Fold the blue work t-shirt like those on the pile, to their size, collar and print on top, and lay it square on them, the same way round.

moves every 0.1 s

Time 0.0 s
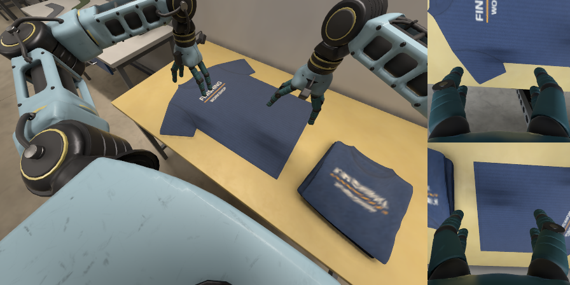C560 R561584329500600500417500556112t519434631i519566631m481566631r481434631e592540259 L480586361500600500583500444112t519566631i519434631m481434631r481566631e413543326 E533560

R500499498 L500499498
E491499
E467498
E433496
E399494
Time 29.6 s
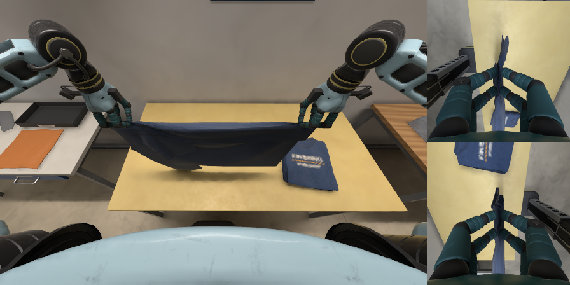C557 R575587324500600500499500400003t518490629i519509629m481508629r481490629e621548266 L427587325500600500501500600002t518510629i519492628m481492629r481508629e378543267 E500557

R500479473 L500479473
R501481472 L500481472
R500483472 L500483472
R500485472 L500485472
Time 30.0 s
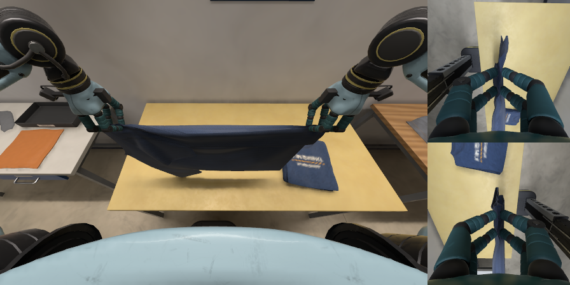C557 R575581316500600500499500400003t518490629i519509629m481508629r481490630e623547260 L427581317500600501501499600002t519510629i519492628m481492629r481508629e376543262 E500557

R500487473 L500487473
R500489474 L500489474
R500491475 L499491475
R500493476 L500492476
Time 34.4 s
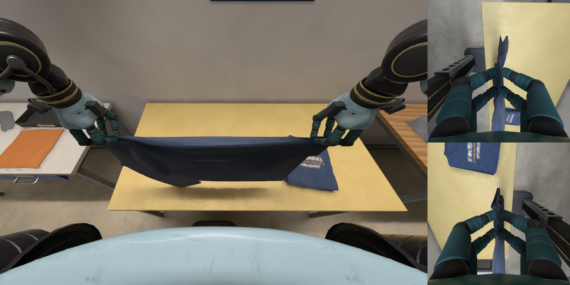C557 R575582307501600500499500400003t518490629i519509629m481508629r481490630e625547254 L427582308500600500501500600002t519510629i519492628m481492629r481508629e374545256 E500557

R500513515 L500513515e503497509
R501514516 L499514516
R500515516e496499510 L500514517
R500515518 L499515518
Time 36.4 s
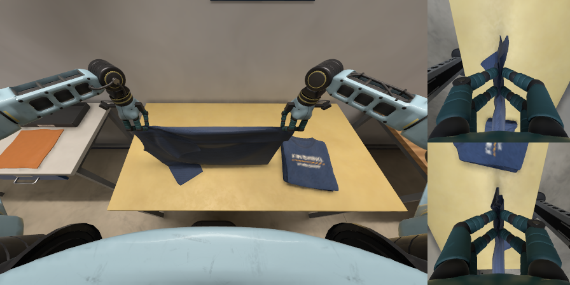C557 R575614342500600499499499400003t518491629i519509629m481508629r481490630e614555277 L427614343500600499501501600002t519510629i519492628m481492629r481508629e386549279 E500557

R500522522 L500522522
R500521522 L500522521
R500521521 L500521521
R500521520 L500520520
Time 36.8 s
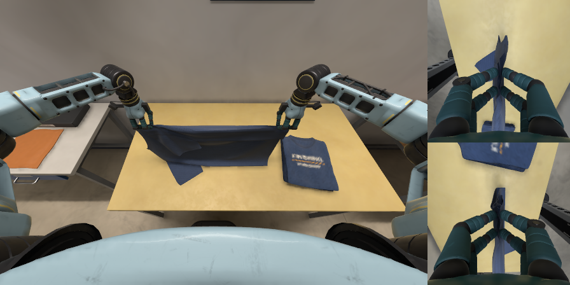C557 R575622350500600499499499400003t518491629i519509629m481508629r481490630e609557282 L427622351500600499501501600002t519510629i519492628m481492629r481508629e390551285 E500557

R500521519 L499520520
R500520519 L500520519
R500519518 L500520518
R500519517r500537471 L500519518
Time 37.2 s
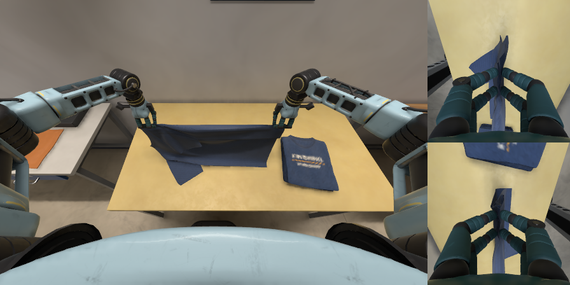C557 R575629357500600499499499400003t518491629i519509629m481508629r481490630e604560287 L427629358500600499501501600002t519510629i519492628m481492629r481508629e396555290 E500557

R500518516 L500518517
R499517516 L500516516
R499516515 L500516514
R500515513 L500515513
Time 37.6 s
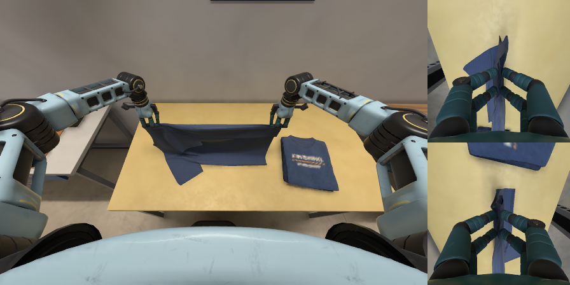C557 R575635363500600499499499400003t518491629i519509629m481508629r481490629e598563291 L427635364500600499501501600002t519510629i519492628m481492629r481508629e402558294 E500557

R500514512 L500514512
R500513511 L500512512
R500512510 L500512510
R500510509 L500511509
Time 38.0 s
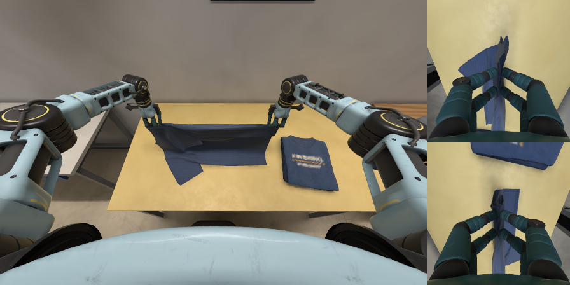C557 R575640367500600499499499400003t518491629i519509629m481508629r481490629e592565294 L427640368500600499501501600002t519510629i519492628m481492629r481508629e408561297 E500557

R500509508 L500509507
L500506504
hold
hold
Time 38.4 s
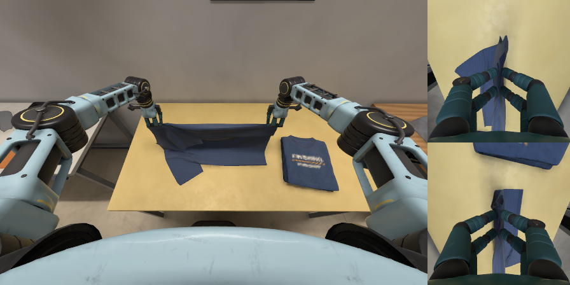C557 R575643369500600499499499400003t518491629i519509629m481508629r481490629e589567296 L427643370500600500501500600002t519510629i519492628m481492629r481508629e412563298 E500557

hold
hold
hold
hold
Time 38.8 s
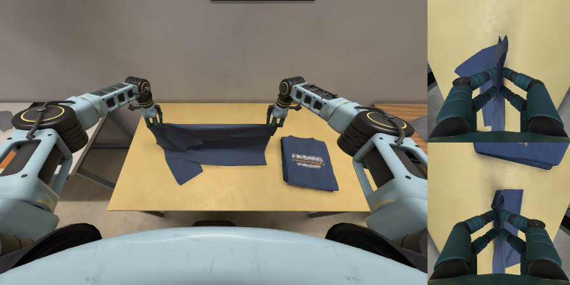C557 R575643369500600500499500400003t518491629i519509629m481508629r481490629e589567296 L427643371500600500501500600002t519510629i519492628m481492629r481508629e412563298 E500557

hold
hold
hold
hold
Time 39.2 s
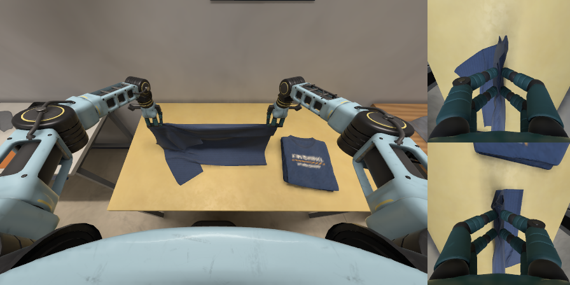C557 R575643369500600500499500400003t518491629i519509629m481508629r481490629e589567296 L427643370500600500501500600002t519510629i519492628m481492629r481508629e412563298 E500557

hold
hold
hold
hold
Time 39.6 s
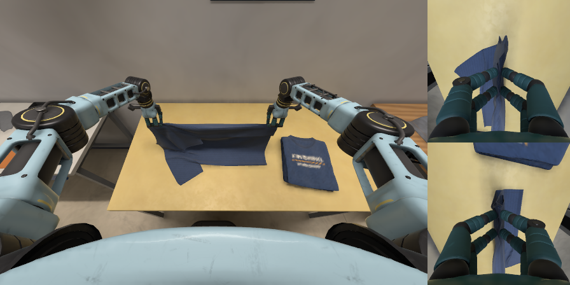C557 R575643369500600500499500400003t518491629i519509629m481508629r481490629e589567296 L427643371500600500501500600002t519510629i519492628m481492629r481508629e412563298 E500557

hold
hold
hold
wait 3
R500501496 L500500495
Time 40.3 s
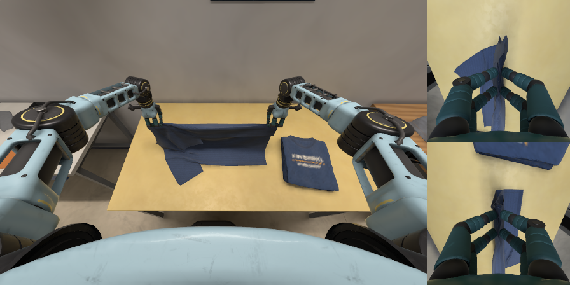C557 R575643369500600500499500400003t518491629i519509629m481508629r481490629e589567296 L427643371500600500501500600002t519510629i519492628m481492629r481508629e412563298 E500557

R500503493 L500502493
R500505490501500500500 L499504490501500500500
R499505488 L499505489
R500506487502500501500 L499506487502500500500
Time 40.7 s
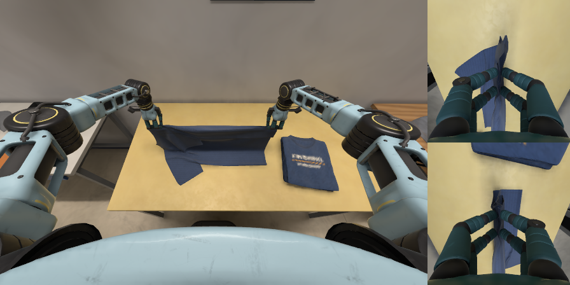C557 R575644367500600500499500400003t518491629i519509629m481508629r481490629e591567295 L427644368500600501501499600002t519510629i519492628m481492629r481508629e409563297 E500557

R500507487 L500507486
R501508486502500500500 L500508485502500500500
R500509484e510500493 L500509484
R500509483502500500500 L500510483502500500500
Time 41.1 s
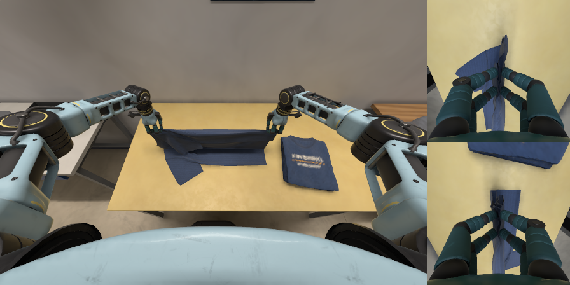C557 R575647363500600502499502400003t518490629i519509629m481508629r481490630e596568292 L427647364500600503501497600002t519510629i519492628m481492629r481508629e404564294 E500557

R500510482 L500511483
R500511482502500501500 L500512482502500500500
R500512481502500500500 L500512481502500500500
R500512481502500500500 L500512480502500500500
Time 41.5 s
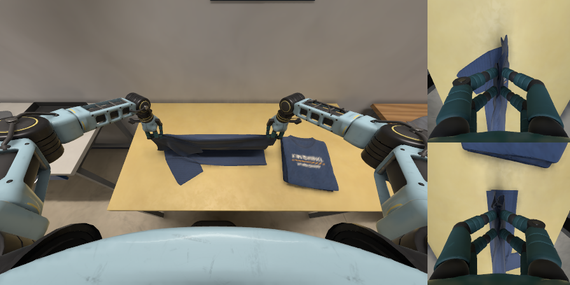C557 R575651357500600505499505400003t518490629i519509629m481508629r481490630e600568288 L427651358500600505501495600002t519510629i519492628m481492628r481508629e400564291 E500557

R500513480502500500500 L500513480502500500500
R500514479502500501500 L500514479502500500500
R500514479502500501500 L500515479502500500500
R500515478503500500500 L500515478502500500500
